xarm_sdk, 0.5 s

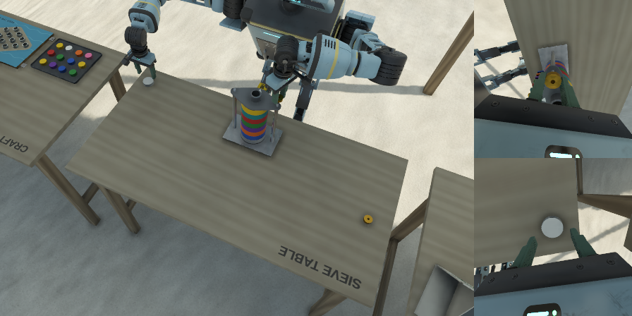R 367 -559 58, 0 0 -100, 0 -100 0, 66. L 444 88 290, -1 -1 -100, 93 -37 0, 29. Base. Camera 1266 298 1241, -48 -21 -85, -42 91 1
right.set_servo_cartesian([366.5, -559.3, 57.7, 179.8, 0.1, 0.3])
right.set_gripper_position(512)
left.set_servo_cartesian([444.3, 88.2, 289.7, -179.9, 0.6, 68.5])
left.set_gripper_position(224)
base.move(0.0, 0.0, 0.0)

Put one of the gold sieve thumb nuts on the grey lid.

right.set_servo_cartesian([366.7, -559.2, 57.8, 179.8, 0.1, 0.2])
left.set_servo_cartesian([443.4, 88.0, 275.3, -180.0, 0.2, 68.5])
left.set_gripper_position(0)
